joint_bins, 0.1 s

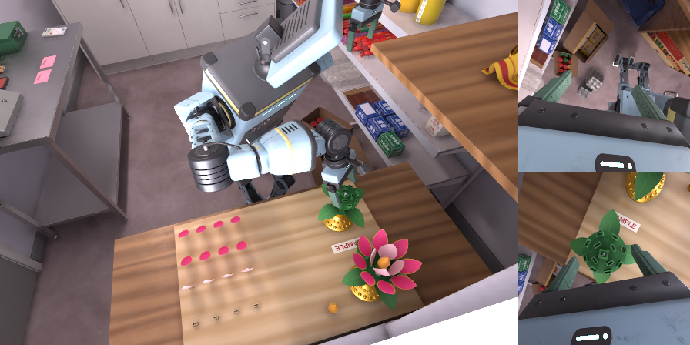R joints 145 27 -102 102 -83 75 60, 537 -79 179, 33 9 -94, 23 -97 -1, 95. L joints 64 129 10 124 148 -107 33, 213 362 341, 0 0 -100, 0 -100 0, 110. Torso joints 394. Base. Camera 737 -523 890, -49 34 -81, 65 76 -7

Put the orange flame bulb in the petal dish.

131 131 131 122 133 134 118 221 128 128 128 128 128 128 128 255 128 128 128 128
